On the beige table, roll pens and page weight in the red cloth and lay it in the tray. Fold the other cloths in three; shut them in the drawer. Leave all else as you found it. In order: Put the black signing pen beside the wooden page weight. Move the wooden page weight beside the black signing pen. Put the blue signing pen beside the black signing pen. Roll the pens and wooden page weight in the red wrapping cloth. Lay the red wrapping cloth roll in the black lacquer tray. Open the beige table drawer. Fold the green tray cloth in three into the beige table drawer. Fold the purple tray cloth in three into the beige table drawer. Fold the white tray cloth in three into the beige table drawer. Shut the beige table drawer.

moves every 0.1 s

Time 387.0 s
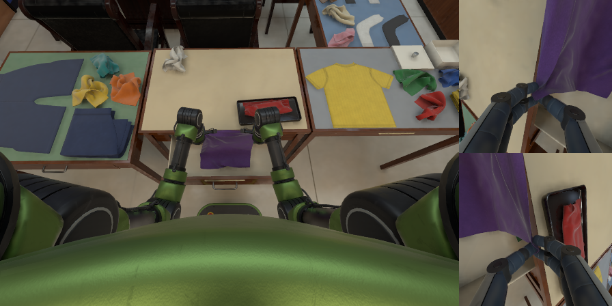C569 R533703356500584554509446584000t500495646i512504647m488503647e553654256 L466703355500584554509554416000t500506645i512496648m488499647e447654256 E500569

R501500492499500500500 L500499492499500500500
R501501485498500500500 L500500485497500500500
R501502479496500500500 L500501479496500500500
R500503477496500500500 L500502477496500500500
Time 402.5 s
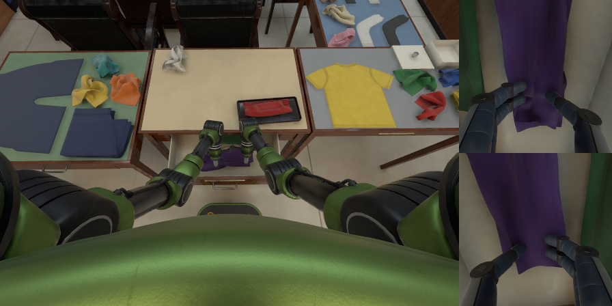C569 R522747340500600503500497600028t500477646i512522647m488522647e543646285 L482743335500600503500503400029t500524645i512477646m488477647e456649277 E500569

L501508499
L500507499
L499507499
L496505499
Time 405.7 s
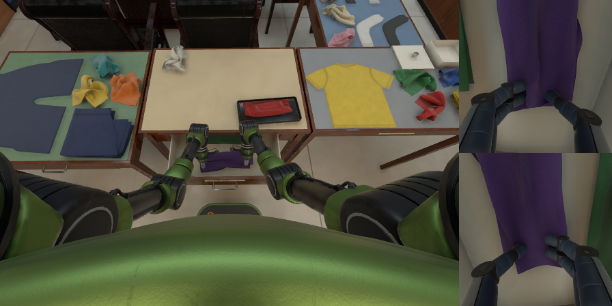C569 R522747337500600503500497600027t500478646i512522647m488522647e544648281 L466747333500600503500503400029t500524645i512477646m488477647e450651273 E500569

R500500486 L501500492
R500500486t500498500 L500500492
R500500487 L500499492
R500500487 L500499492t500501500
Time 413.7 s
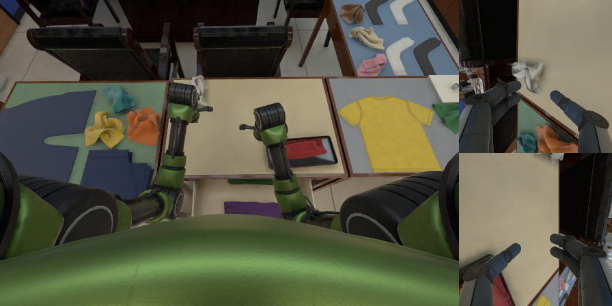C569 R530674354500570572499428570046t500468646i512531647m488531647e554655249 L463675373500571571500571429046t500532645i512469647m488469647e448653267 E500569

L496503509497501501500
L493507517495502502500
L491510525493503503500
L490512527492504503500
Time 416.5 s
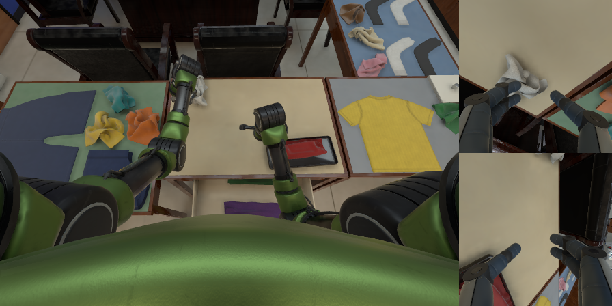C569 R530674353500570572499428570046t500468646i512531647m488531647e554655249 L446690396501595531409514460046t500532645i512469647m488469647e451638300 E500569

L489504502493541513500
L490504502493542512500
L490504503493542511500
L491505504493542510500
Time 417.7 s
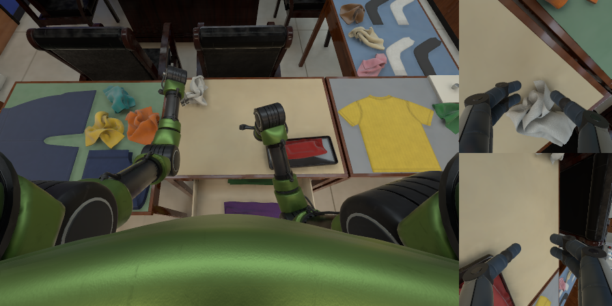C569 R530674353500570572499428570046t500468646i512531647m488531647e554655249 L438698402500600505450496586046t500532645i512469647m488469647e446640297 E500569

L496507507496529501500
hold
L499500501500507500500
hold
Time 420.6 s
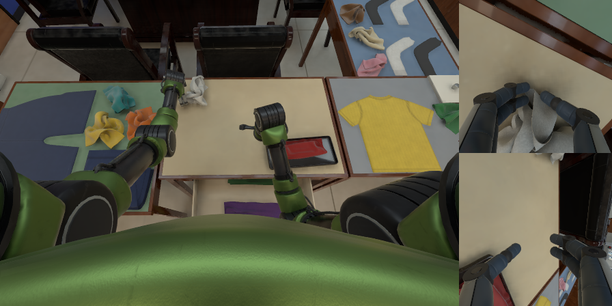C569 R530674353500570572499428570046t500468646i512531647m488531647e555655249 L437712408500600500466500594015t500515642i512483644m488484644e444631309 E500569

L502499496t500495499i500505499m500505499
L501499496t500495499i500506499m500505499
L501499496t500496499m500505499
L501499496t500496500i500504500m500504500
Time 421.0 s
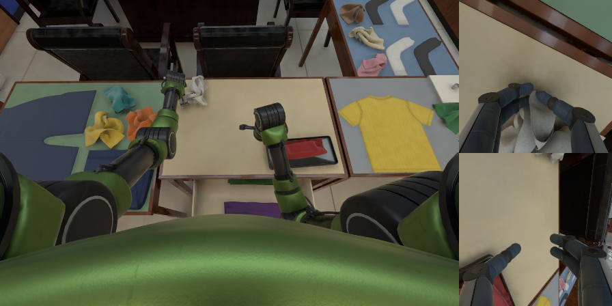C569 R530674353500570572499428570046t500468646i512531647m488531647e555655249 L437712408500600500466500594004t500510641i512489643m488489644e444633307 E500569

L501499495t500497500i500503500m500504500
Lt500497500i500503500m500503500
L501499496t500497499i500504499m500504499
L502499496t500496499
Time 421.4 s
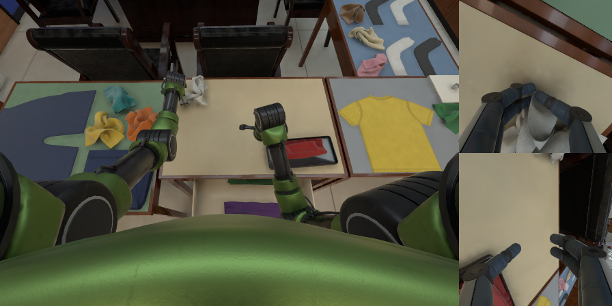C569 R530674353500570572499428570046t500468646i512531647m488531647e555655249 L437712407500600500466500594000t500507641i512492644m488492644e444634306 E500569

L502499496i500504499m500504499
L502499496
L501499496t500496499
L501499496m500504499
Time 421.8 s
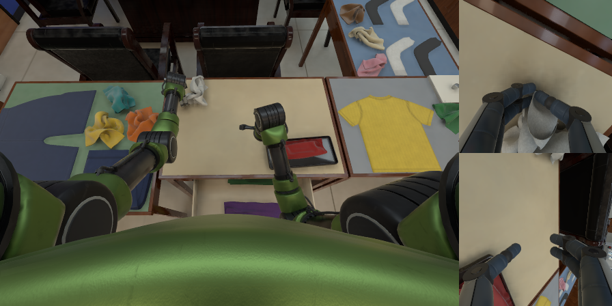C569 R530674353500570572499428570046t500468646i512531647m488531647e555655249 L438712406500600500466500594000t500507642i512492644m488493644e444635305 E500569

Li500505499
Lt500495499m500505499
Lt500495498
Lt500494498i500506498m500505498
Lt500493497m500506498
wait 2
L500498499
L500497498
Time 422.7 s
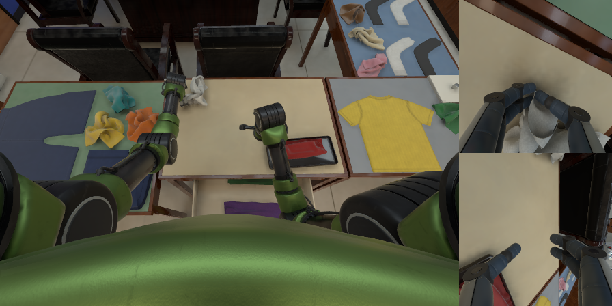C569 R530674353500570572499428570046t500468646i512531647m488531647e554655249 L438712405500600500466500594000t500507643i512492645m488493645e444635304 E500569

L500496498
L501495498
L501492498
L501489498
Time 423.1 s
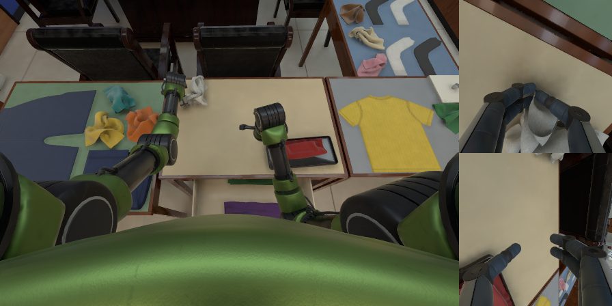C569 R530674353500570572499428570046t500468646i512531647m488531647e555655249 L438711405500600500466500594000t500507643i512492645m488493645e445636303 E500569

L501486497
L501485497500499500500
L502483496500498500500
L502481495501497500500
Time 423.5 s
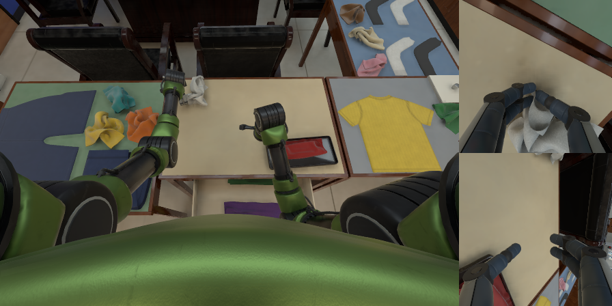C569 R530674353500570572499428570046t500468646i512531647m488531647e555655249 L438706404500600500465500594000t500507643i512492645m488493645e445637302 E500569

L503480495501497500500
L503479494501497500500
L503479493501496500500
L503479493502496500500
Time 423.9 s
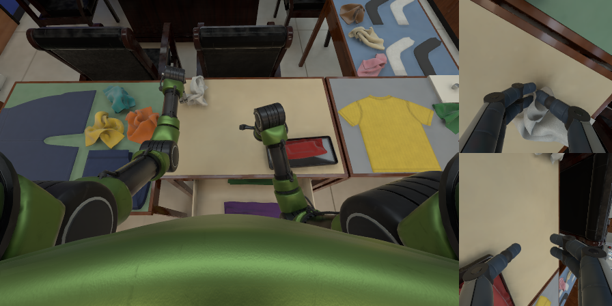C569 R530674353500570572499428570046t500468646i512531647m488531647e555655249 L439700403500600501462499592000t500507643i512492645m488493645e445639299 E500569

L503479494502496500500
L502480494501496500500
L501485496
L501491497
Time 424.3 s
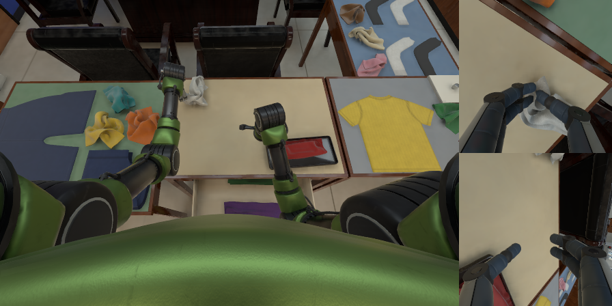C569 R530674353500570572499428570046t500468646i512531647m488531647e554655249 L440693401500600503457497590000t500507643i512492645m488493645e446640297 E500569

hold
hold
hold
R500498498500500505500t500503500i500497500m500497500 L504490497503498499500
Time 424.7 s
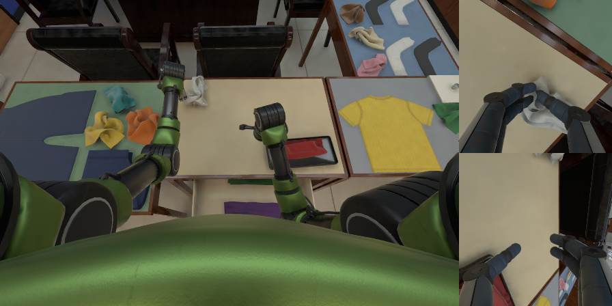C569 R530674353500570572499428570046t500468646i512531647m488531647e555655249 L440693401500600503457497590000t500507643i512492645m488493645e446640296 E500569

R499498497500501509500t500504499m500497499 L507482495506496498500
R499497496500501513500t500502500m500498500 L510475493508494498500
R498497495500501514500t500505499i500497499m500496499 L510473492508493498500
R498497495499501514500t500500501i500499500m500499500 L510472493508493498500
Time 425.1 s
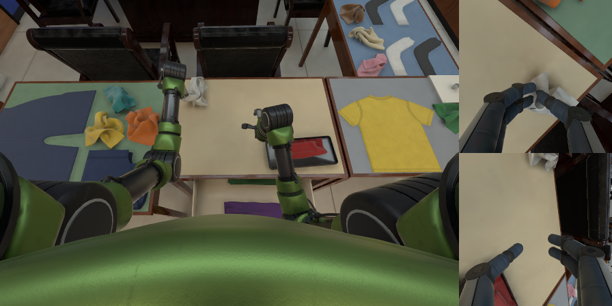C569 R530673352491569572510429570038t500472645i512528646m488527646e555655247 L443685399502599512451491587000t500507643i512492645m488493645e447643292 E500569

R498497495499501514500t500499500 L510472492508493498500
R498497496499501514500 L511472493508493497500
R498497496500501515500m500501500 L511472492508492497500
R498497496500501515500 L511471492508492497500
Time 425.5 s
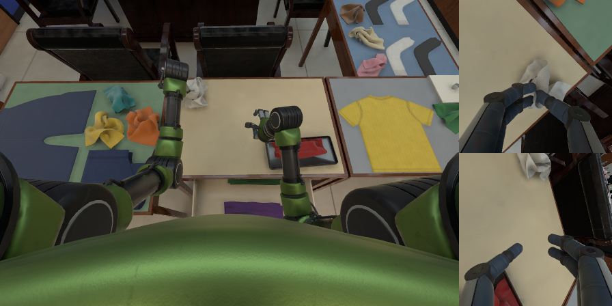C569 R529673351481567571522432570040t500471645i512528647m488527646e556655245 L447676397503598521444484581000t500507643i512492645m488493645e448645288 E500569

R499497496500501515500 L512471492508493497500
R498497496500501514500 L513470491509494496500
R498497496500501514500 L514469490509494494500
R498498496499501514500 L515469489510494492500
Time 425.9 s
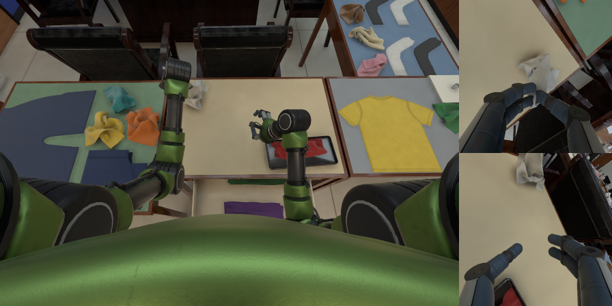C569 R528672350471564571534437570040t500471645i512528647m488528646e555655242 L451666395506595531437480575000t500507643i512492645m488493645e449647284 E500569

R498498495499501515500 L516468488510495491500
R498498495499501515500 L517467488510495490500
R498497495500501514500 L517467488509495490500
R498497496500501514500 L517467488509495491500
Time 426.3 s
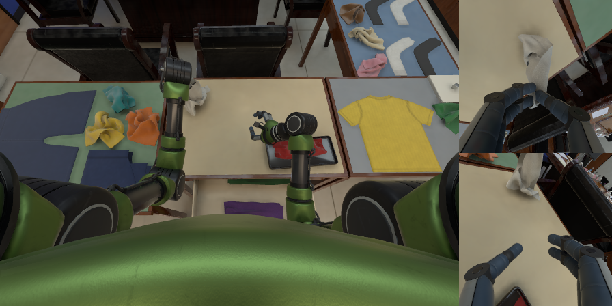C569 R527671349461559571544444570040t500471645i512528647m488528646e555654240 L457655392514590542430479568000t500507643i512492645m488493645e449649280 E500569

R498497496500501514500 L517467488509495491500
R498498496500501515500 L517468488510495491500
R498498496499501515500 L517468488510495490500
R498498496499501514500 L517468488510495491500
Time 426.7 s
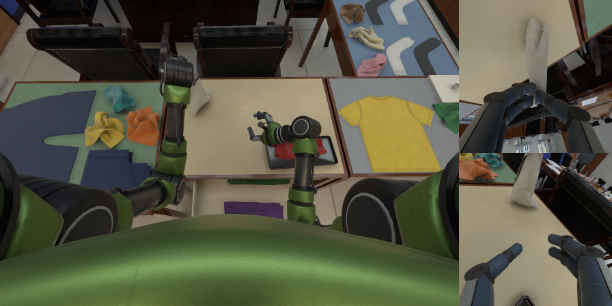C569 R526670348453552571554453570040t500471645i512528647m488528646e554654238 L462645388521582553424479562000t500507643i512492645m488493645e450650277 E500569

R497497496500501514500 L517468488510495491500
R497497496500501514500 L516469488508496490500
R498498496500501514500 L516470489507498489500
R498498496500501515500 L516470489506499489500
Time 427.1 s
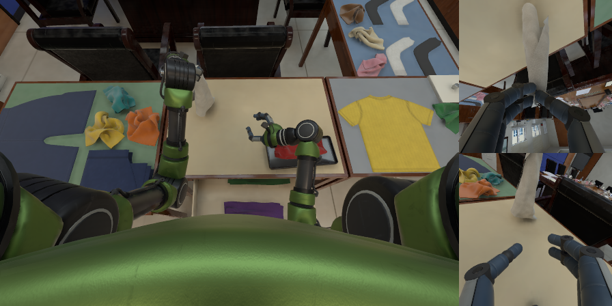C569 R525669347446545571561463570040t500471645i512528647m488528646e553654236 L468635385527574561420482557000t500507643i512492645m488493645e451650275 E500569

R498498496500501515500 L516471489506500489500
R497498495499501515500 L516471489506501489500
R497497495499501514500 L515472489506501489500
R497498495499501514500 L515472489505500489500
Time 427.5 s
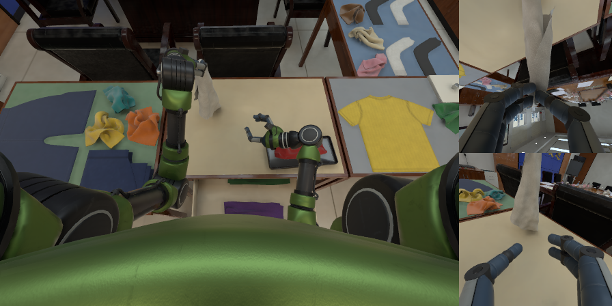C569 R524669346440536572567474569040t500471645i512528647m488528646e553654234 L473625382536566566418489556000t500507643i512492645m488493645e452650275 E500569

R497498496500501514500 L515472489505500489500
R497498496500501514500 L515472489505500489500
R498498496500501514500 L515472489506500490500
R498498495500501515500 L516472489506501490500
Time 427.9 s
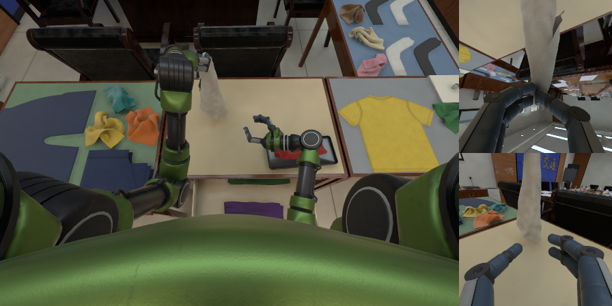C569 R523668345436526572572486568040t500471645i512528647m488528646e552654233 L479616379543557570417495555000t500507643i512492645m488493645e453650276 E500569

R497498495500501515500 L516472489506501489500
R497498496500501515500 L516472489505500489500
R497498496499501513500 L515474489505500489500
R498498497500501510500 L510481492
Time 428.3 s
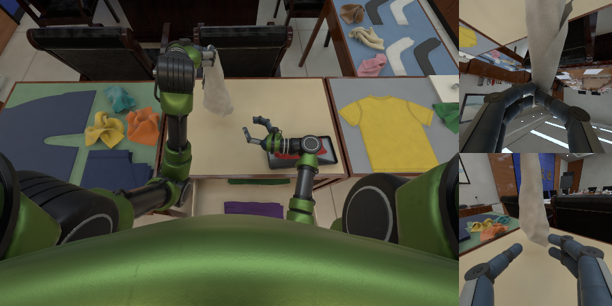C569 R522667344433516573574498568040t500471645i512528647m488528646e551653232 L484607376550547573417502555000t500507643i512492645m488493645e454649277 E500569

L505489495
hold
hold
hold
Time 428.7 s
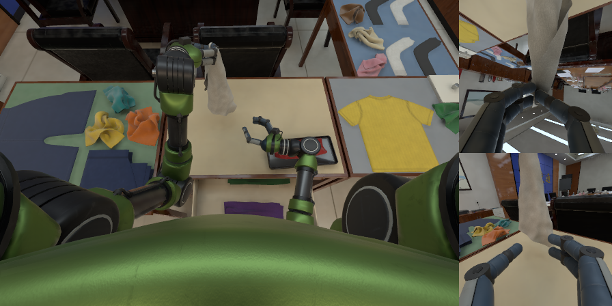C569 R522667344433513573574500567040t500471645i512528647m488528646e551653231 L485605375551546573417503556000t500507643i512492645m488493645e455649277 E500569

hold
hold
hold
R499499499
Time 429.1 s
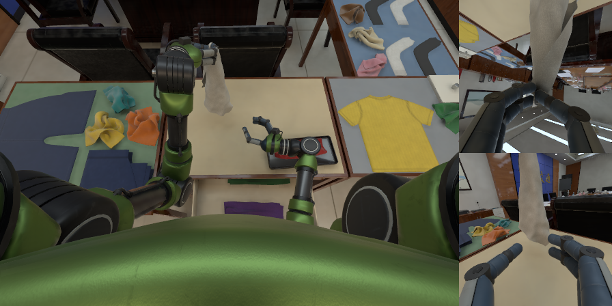C569 R522667344433513573574500567040t500471645i512528647m488528646e551653231 L485605375551546573417503556000t500507643i512492645m488493645e455649277 E500569

hold
hold
hold
hold
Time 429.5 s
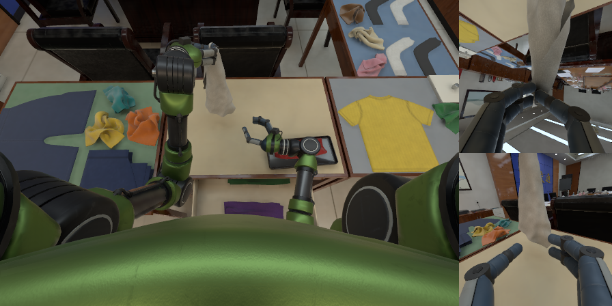C569 R522667344433513573574500567040t500471645i512528647m488528646e551653231 L485605375551546573417503556000t500507643i512492645m488493645e455649277 E500569

hold
hold
hold
hold
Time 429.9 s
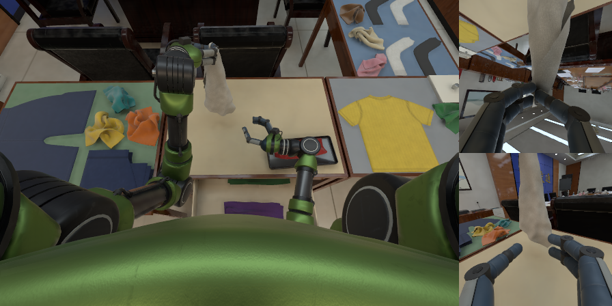C569 R522667344433513573574500567040t500471645i512528647m488528646e551653231 L485605375551546573417503556000t500507643i512492645m488493645e455649277 E500569

hold
hold
hold
hold
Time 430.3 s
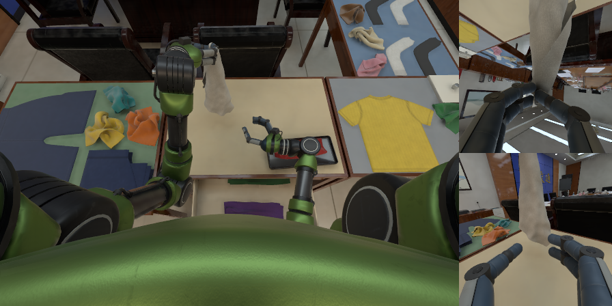C569 R522667344433513573574500567040t500471645i512528647m488528646e551653231 L485605375551546573417503556000t500507643i512492645m488493645e455649277 E500569

hold
hold
hold
hold
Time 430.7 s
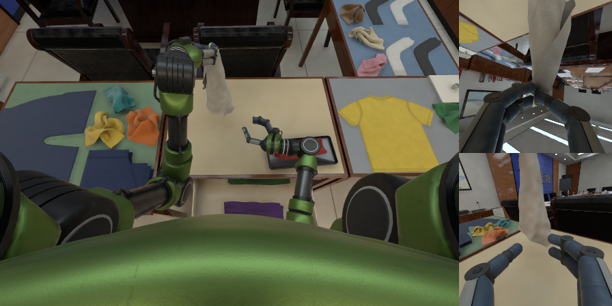C569 R522667344433513573574500567040t500471645i512528647m488528646e551653231 L485605375551546573417503556000t500507643i512492645m488493645e455649277 E500569

hold
hold
hold
hold
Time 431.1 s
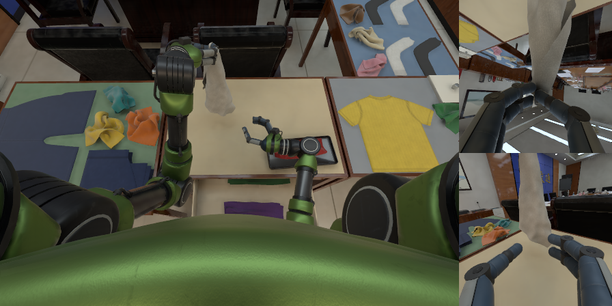C569 R522667344433513573574500567040t500471645i512528647m488528646e551653231 L485605375551546573417503556000t500507643i512492645m488493645e455649277 E500569

hold
hold
hold
hold
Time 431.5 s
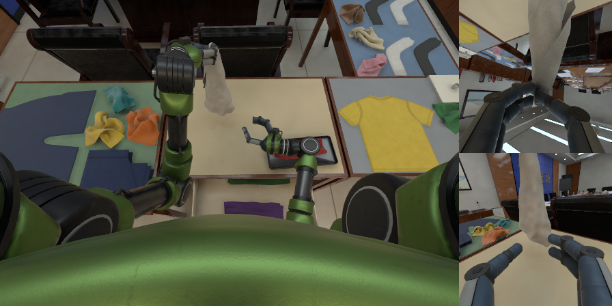C569 R522667344433513573574500567040t500471645i512528647m488528646e551653231 L485605375551546573417503556000t500507643i512492645m488493645e455649277 E500569

hold
hold
hold
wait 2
L499500499500507500500
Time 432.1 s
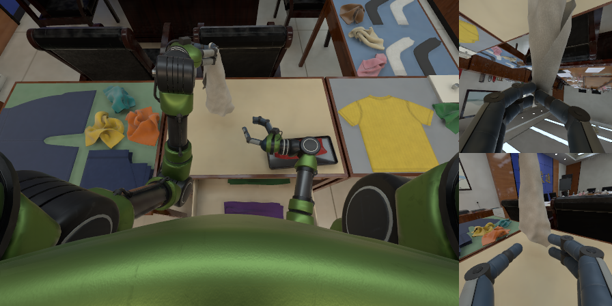C569 R522667344433513573574500567040t500471645i512528647m488528646e551653231 L485605375551546573417503556000t500507643i512492645m488493645e455649277 E500569

L499499500500515500500
L498499500500520500500
R499500499 L498499500501523499500
L498499500501523499500
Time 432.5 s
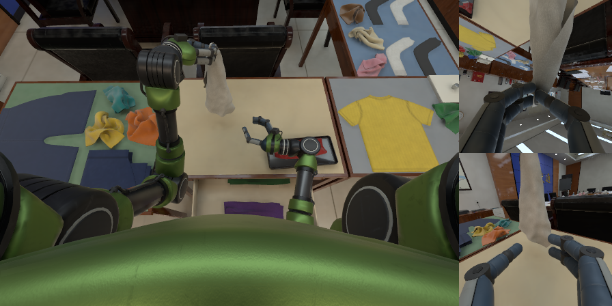C569 R522667344433513573574500567040t500471645i512528647m488528646e551653231 L485606375566546560431503573000t500507643i512492645m488493645e452649279 E500569

L498499500501523499500
L498498500500523500500
L498498500500523500500
L498498501500523500500
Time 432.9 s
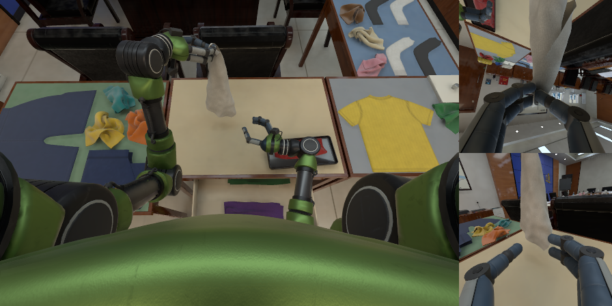C569 R521667344433513573574500567040t500471645i512528647m488528646e551653231 L485605375579546541452503588000t500507643i512492645m488493645e447647283 E500569

L498499500500523500500i500507497
L499499500500524500500
L499499500500524500500
L499499501500523500500
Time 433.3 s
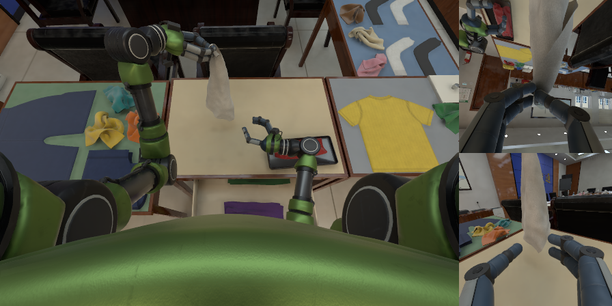C569 R522667344433513573574500567040t500471645i512528647m488528646e551653231 L485605375587546518478504597000t500507642i512492645m488493645e443644290 E500569

L499498501501523499500
L500498500500523499500
L500498500500523500500
L501498500500523500500
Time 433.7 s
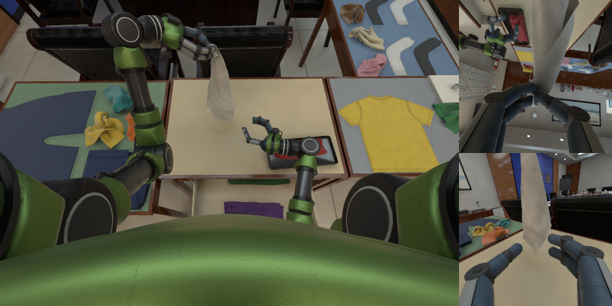C569 R522667344433514573574500567040t500471645i512528647m488528646e551653231 L485605375589546495504504600000t500507642i512492645m488493645e440640297 E500569

L501498500500524500500
L501499500500524500500
L501498500500524500500
L501498500501523500500
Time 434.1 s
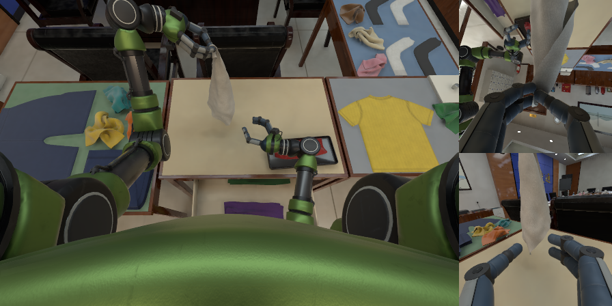C569 R522667344433514573574500567040t500471645i512528647m488528646e551653231 L485605375584545471531504595000t500506642i512493645m488493645e439634306 E500569

L502498500501523499500
L502498499500523500500
L502498499500523500500
L502498499500523500500
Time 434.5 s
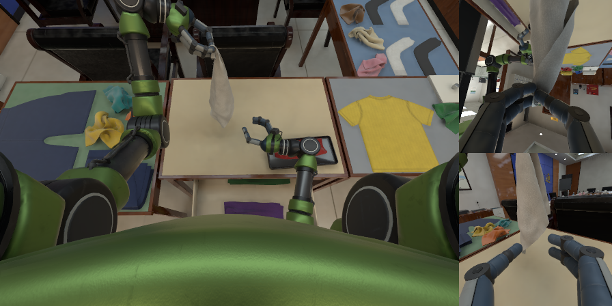C569 R522667343433513573574500567040t500471645i512528647m488528646e551653231 L486604374574545450554503584000t500506642i512493645m488493645e440626314 E500569

L502498499500524500500
L502498499500524500500
L502498499501522500500
L502499499501516500500
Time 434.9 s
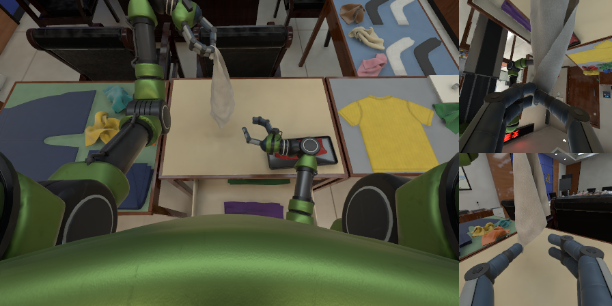C569 R522667343433513573574500567040t500471645i512528647m488528646e551653230 L486604374559545433574503567000t500506642i512493645m488493645e442618321 E500569

hold
hold
hold
hold
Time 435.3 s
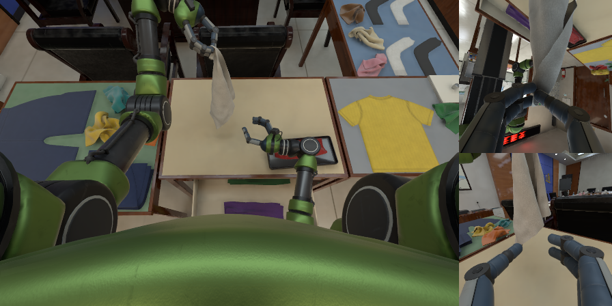C569 R522667343433513573574500567040t500471645i512528647m488528646e551653230 L486604374555546430578503563000t500506642i512493645m488493645e443615323 E500569

hold
hold
L500499499
hold
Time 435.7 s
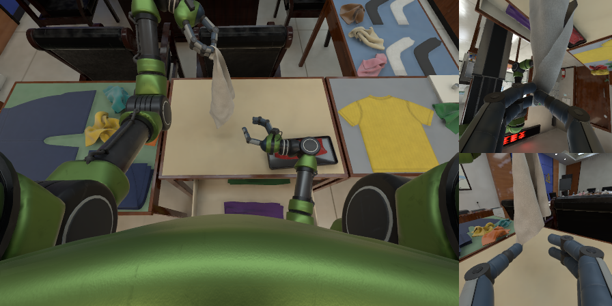C569 R521667343433513573574500567040t500471645i512528647m488528646e551653230 L486604374555546430577503563000t500506642i512493645m488493645e443615323 E500569

hold
hold
hold
hold
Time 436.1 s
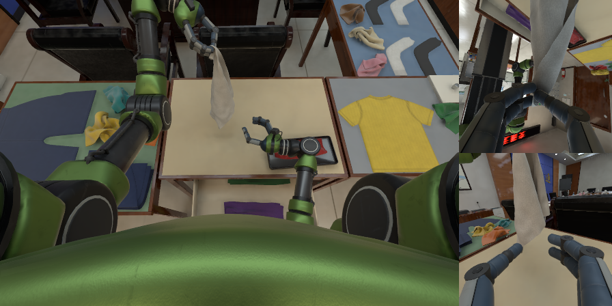C569 R522667343433513573574500567040t500471645i512528647m488528646e551653230 L486604374555546430577503563000t500506642i512493645m488493645e443615324 E500569

hold
hold
hold
hold
